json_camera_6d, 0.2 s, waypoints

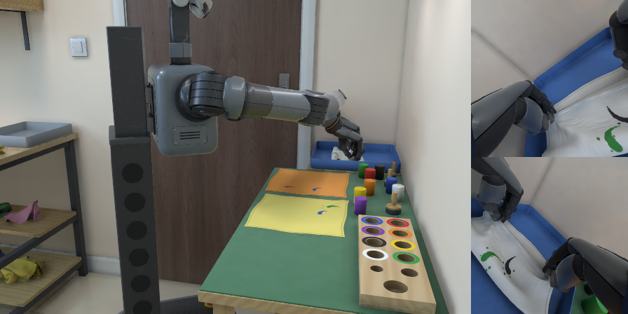R 428 5 1609, 11 95 30, 99 -12 0, 0, tips 18 49 119, 24 55 124, 6 57 125, -13 50 121. L 471 -40 1775, 11 95 29, -99 9 8, 0, tips 16 -47 120, 24 -56 125, 6 -57 124, -13 -50 121. Base. Camera 1220, -1 -97 -26
{"right": {"position": [0.428, 0.005, 1.609], "rotation": [-0.034, -0.296, 0.955, 0.993, -0.117, -0.001], "gripper": 0.000, "thumb": [0.018, 0.049, 0.119], "index": [0.024, 0.055, 0.124], "middle": [0.006, 0.057, 0.125], "ring": [-0.013, 0.050, 0.121]}, "left": {"position": [0.471, -0.040, 1.775], "rotation": [-0.048, 0.295, -0.954, -0.993, 0.088, 0.077], "gripper": 0.000, "thumb": [0.016, -0.047, 0.120], "index": [0.024, -0.056, 0.125], "middle": [0.006, -0.057, 0.124], "ring": [-0.013, -0.050, 0.121]}, "base": [0.000, 0.000, 0.000]}

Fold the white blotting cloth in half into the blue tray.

{"right": {"position": [0.430, 0.005, 1.608], "rotation": [-0.033, -0.290, 0.956, 0.996, -0.092, 0.006], "gripper": 0.000, "thumb": [0.023, 0.075, 0.103], "index": [0.022, 0.033, 0.113], "middle": [0.006, 0.044, 0.118], "ring": [-0.013, 0.050, 0.121]}, "left": {"position": [0.473, -0.039, 1.775], "rotation": [-0.049, 0.293, -0.955, -0.995, 0.065, 0.071], "gripper": 0.000, "thumb": [0.022, -0.076, 0.103], "index": [0.022, -0.032, 0.112], "middle": [0.006, -0.045, 0.119], "ring": [-0.013, -0.050, 0.121]}, "base": [0.000, 0.000, 0.000]}
